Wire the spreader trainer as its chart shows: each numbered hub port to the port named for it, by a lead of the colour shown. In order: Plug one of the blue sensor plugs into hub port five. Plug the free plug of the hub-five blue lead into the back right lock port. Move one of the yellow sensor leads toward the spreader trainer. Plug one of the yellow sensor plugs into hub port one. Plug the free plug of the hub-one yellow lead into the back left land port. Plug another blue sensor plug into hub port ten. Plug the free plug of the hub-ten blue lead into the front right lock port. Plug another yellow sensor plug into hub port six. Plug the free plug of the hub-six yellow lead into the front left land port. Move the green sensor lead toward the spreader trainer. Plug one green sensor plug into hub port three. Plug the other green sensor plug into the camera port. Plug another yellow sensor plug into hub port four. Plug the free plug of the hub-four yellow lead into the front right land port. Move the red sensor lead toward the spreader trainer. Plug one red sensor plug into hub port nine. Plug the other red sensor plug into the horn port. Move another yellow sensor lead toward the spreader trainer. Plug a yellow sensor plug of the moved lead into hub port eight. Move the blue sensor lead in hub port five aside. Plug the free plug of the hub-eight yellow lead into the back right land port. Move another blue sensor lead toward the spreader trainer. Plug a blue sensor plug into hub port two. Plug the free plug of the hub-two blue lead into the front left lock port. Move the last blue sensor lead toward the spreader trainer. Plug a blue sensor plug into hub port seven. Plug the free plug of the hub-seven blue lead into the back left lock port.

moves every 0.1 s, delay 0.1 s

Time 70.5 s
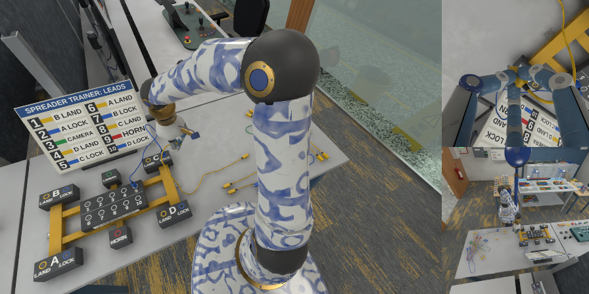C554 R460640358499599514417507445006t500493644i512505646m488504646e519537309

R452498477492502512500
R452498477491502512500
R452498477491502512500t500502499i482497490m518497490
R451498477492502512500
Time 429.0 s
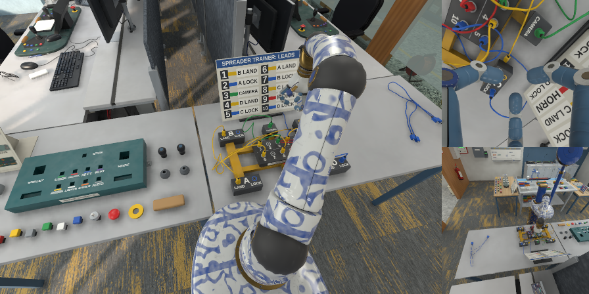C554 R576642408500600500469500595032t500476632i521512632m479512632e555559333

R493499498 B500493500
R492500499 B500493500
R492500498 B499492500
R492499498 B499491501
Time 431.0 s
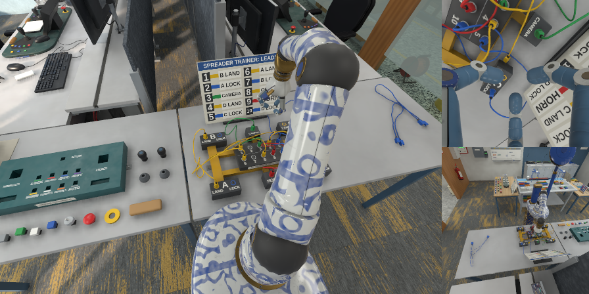C554 R554642403500600500469500595032t500476632i521512632m479512632e546550328

R485500497 B499485501
R486500497 B499485501
R486499496 B500484500
R485499497 B500484500
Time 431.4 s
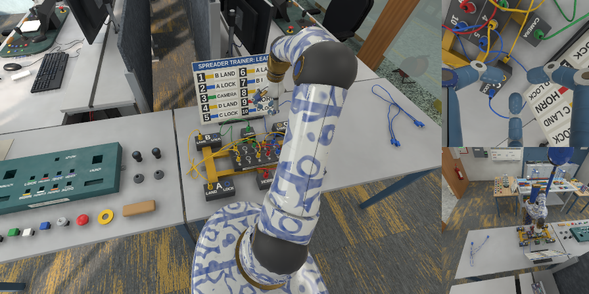C554 R548642402500600500469500595032t500476632i521512632m479512632e544549327

R484500497 B500484500
R484500496 B500484500
R484500496 B500484500
R484500496 B499483500
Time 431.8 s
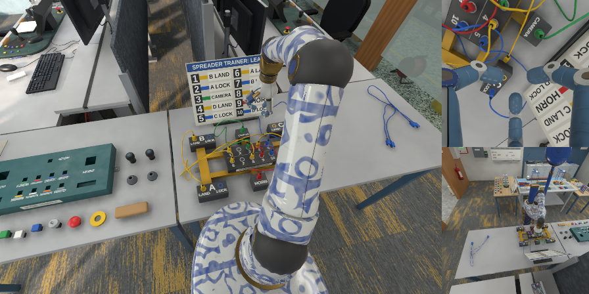C554 R541642401500600500469500595032t500476632i521512632m479512632e541548326

R484499496 B499483500
R484499496 B500483501
R483500497 B500483501
R483500497 B500483500
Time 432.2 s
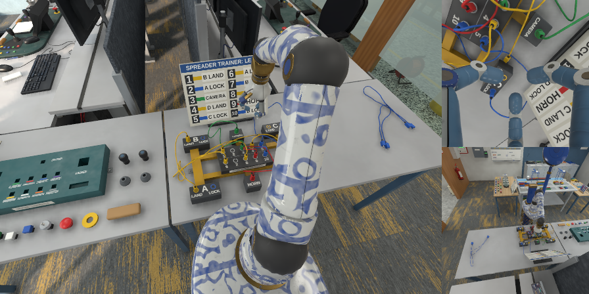C554 R534642399500600500469500595032t500476632i521512632m479512632e538546325

R484500495 B500483500
R483500496 B500482500
R482500497 B499482500
R483499496 B499483500
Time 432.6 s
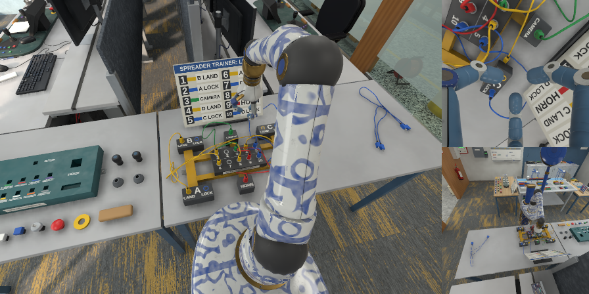C554 R527642398500600500469500595032t500476632i521512632m479512632e535546324

R483499495 B500482500
R483500496 B500482501
R483500497 B500482501
R482499496 B499482500
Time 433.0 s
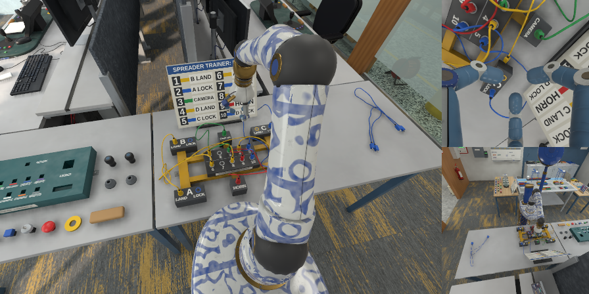C554 R519642396500600500469500595032t500476632i521512632m479512632e532545323

R483500496 B499482500
R484500496 B500482500
R483500496 B500482500
R483500496 B500483500
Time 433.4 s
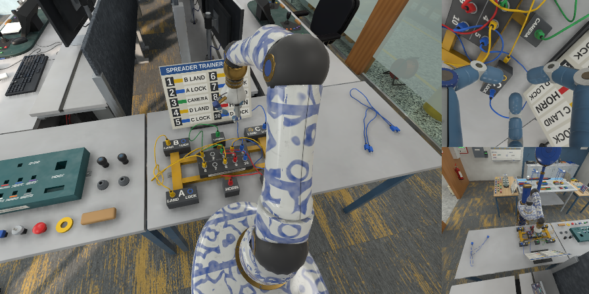C554 R512642394500600500469500595032t500476632i521512632m479512632e529544323

R483500495 B500482500
R482500496 B500482501
R484500497 B499482501
R483499496 B499482500
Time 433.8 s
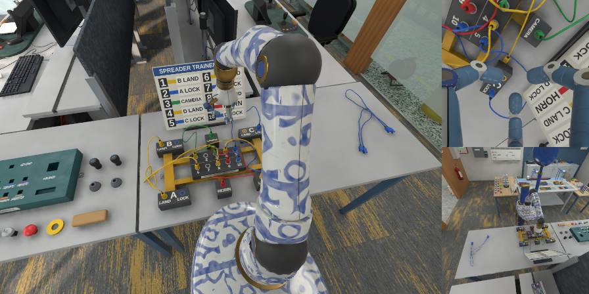C554 R504642393500600500469500595032t500476632i521512632m479512632e526544323

R483499495 B500482500
R483500496 B500483500
R483501497 B500483500
R484500496 B499483500
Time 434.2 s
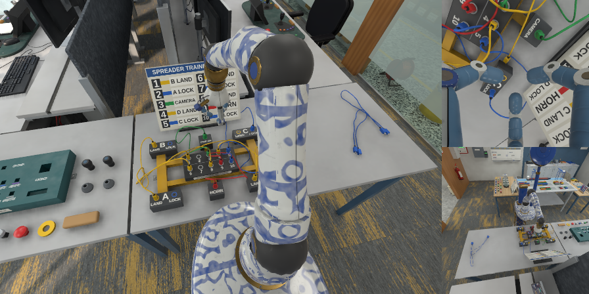C554 R497642391500600500469500595032t500476632i521512632m479512632e523544322

R484499496 B499483501
R483499496 B500483501
R483500496 B500483500
R484501497 B500484500
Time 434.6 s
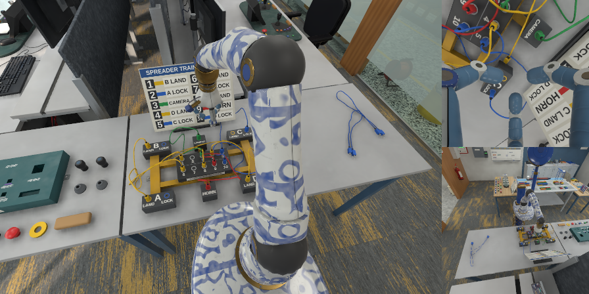C554 R490642389500600500469500595032t500476632i521512632m479512632e520545323

R485499496 B500484500
R485499496 B500484500
R485500496 B499484500
R485500497 B499484500
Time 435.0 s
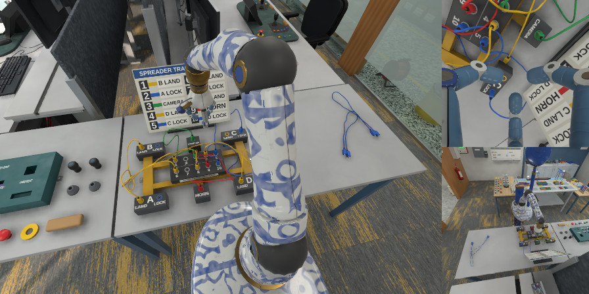C554 R483642388500600500469500595032t500476632i521512632m479512632e517545322

R485500497 B500485500
R486500497 B500485501
R485500496 B500485501
R486499496 B500485500
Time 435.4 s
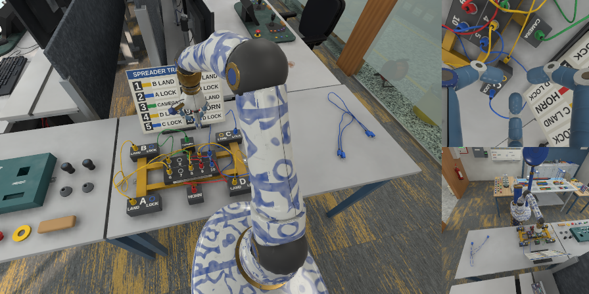C554 R477642386500600500469500595032t500476632i521512632m479512632e515546323

R487500497499500500500 B500486500
R487500497 B499486500
R486499497 B499486500
R488499497 B500487500
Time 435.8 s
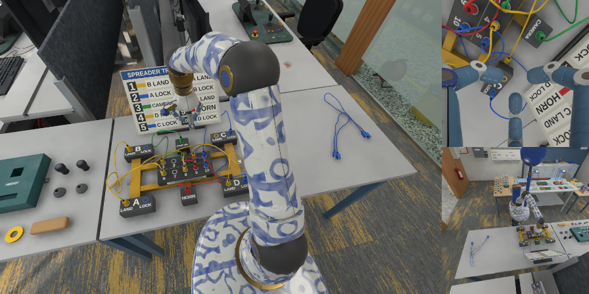C554 R471642385500600499469500595032t500476632i521512632m479512632e512547323

R488500497 B500488500
R487501497 B500488500
R489500497 B500488500
R490500498 B500488500
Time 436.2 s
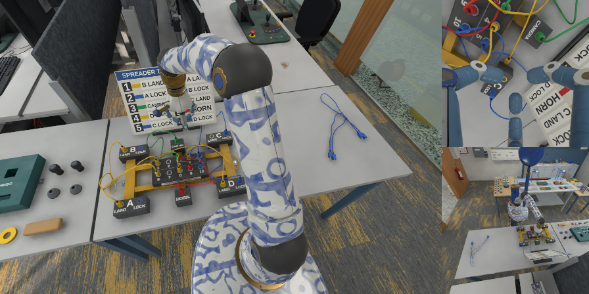C554 R465642384500600500469500595032t500476632i521512632m479512632e509548324

R489500498 B500488501
R490499497 B500489501
R490499497 B499489500
R490500498 B499490500
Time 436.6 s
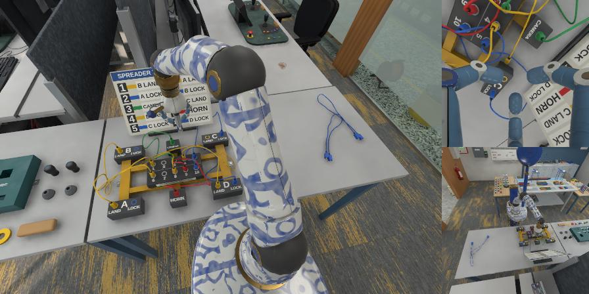C554 R460642383500600500469500595032t500476632i521512632m479512632e507549324

R491500498 B500490500
R491500498 B500491500
R492500498 B500491500
R492500498 B500492500
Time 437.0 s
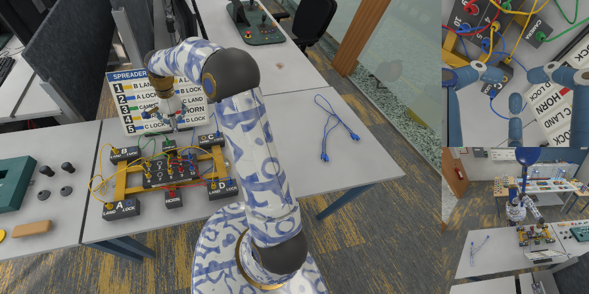C554 R456642382500600500469500595032t500476632i521512632m479512632e505550324

R493500499 B500492500
R493500499 B500493500
R493499498 B500493500
R493500498 B500493500
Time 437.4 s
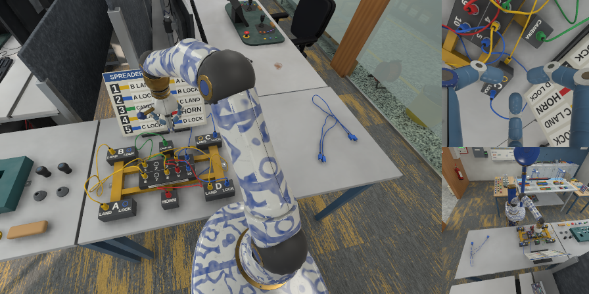C554 R453642381500600500469500595032t500476632i521512632m479512632e503551324

R494500498 B500494500
R496500499 B500495500
R495500499 B500495500
R496499499 B500495500
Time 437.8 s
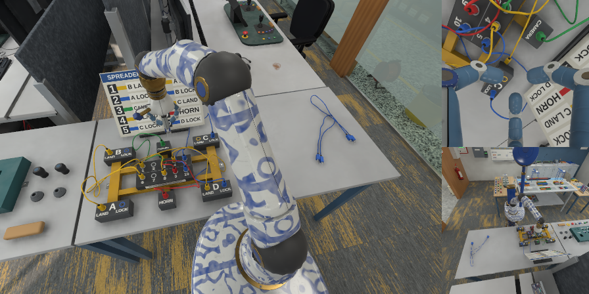C554 R450642381500600500469500595032t500476632i521512632m479512632e501552324

R497499499 B500496500
R497500499 B500497500
R496500499 B500497500
B500497501
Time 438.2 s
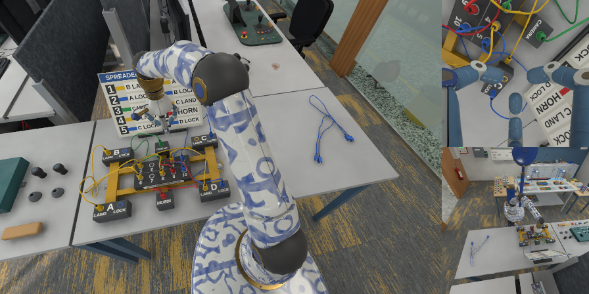C554 R449642380500600500469500595032t500476632i521512632m479512632e501552324

R499500500 B500498500
R499500500 B500498500
hold
R500499499
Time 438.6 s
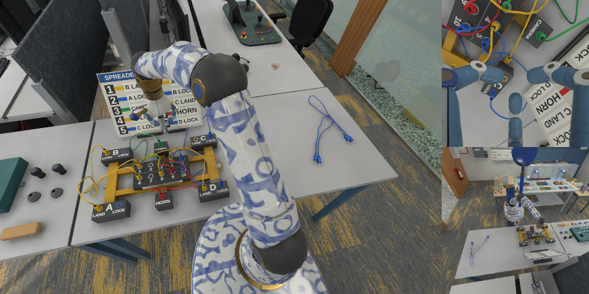C554 R448642380500600500469500595032t500476632i521512632m479512632e500553324

hold
R499500500
hold
hold
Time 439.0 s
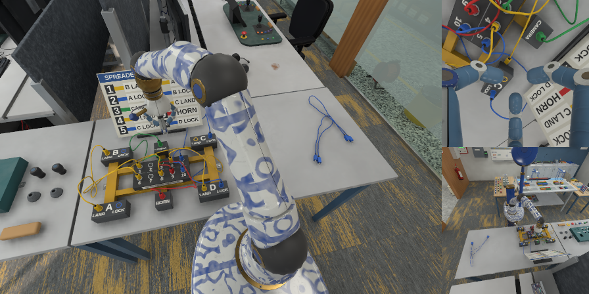C554 R448642380500600500469500595032t500476632i521512632m479512632e500553324

R500500500
R500503500500503500500t500502500i499499500m502499500
R500507500500507500500t500504498i494497497m506497497
R500512501500511500500t500502500i498499500m501499500
